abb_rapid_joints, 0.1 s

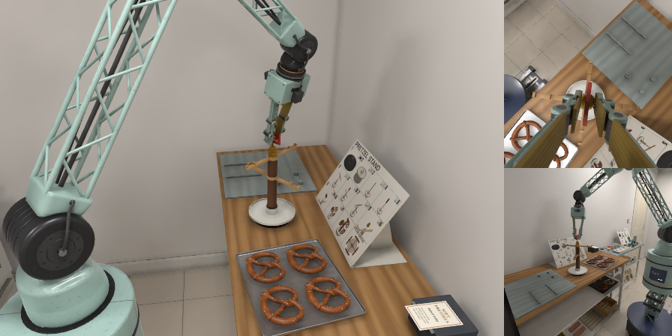R joints 55 30 98 21 54 76, 552 -567 342, 24 17 -96, 59 -81 0, 25. Torso joints 155. Base. Camera -647 -336 862, 88 -11 -47, -14 -99 -2
MoveAbsJ [54.8,30.3,97.9,21.4,53.7,76.2], vmax, fine, tool0;
g_MoveTo 25.0;
Set_torso [154.7];
Set_base [0.0,0.0,0.0];

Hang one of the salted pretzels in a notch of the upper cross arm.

MoveAbsJ [55.1,29.7,97.3,21.0,55.0,76.5], vmax, fine, tool0;
Set_base [0.2,0.0,0.0];
